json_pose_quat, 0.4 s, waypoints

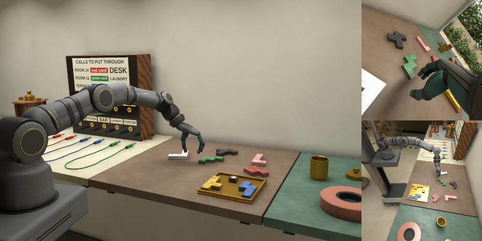R 614 -279 918, 0 0 -100, 7 -100 0, 38, tips 13 14 104, 20 64 105, 5 64 105. Base. Camera -572 -601 1302, 93 29 -21, 29 -96 -3
{"arm": {"position": [0.614, -0.279, 0.918], "rotation": [0.001, 0.999, 0.035, 0.001], "gripper": 0.038, "thumb": [0.013, 0.014, 0.104], "index": [0.020, 0.064, 0.105], "middle": [0.005, 0.064, 0.105]}, "base": [0.000, 0.000, 0.000]}

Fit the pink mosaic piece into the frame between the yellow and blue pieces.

{"arm": {"position": [0.616, -0.280, 0.917], "thumb": [0.013, 0.013, 0.104]}, "base": [0.058, -0.042, -0.080]}
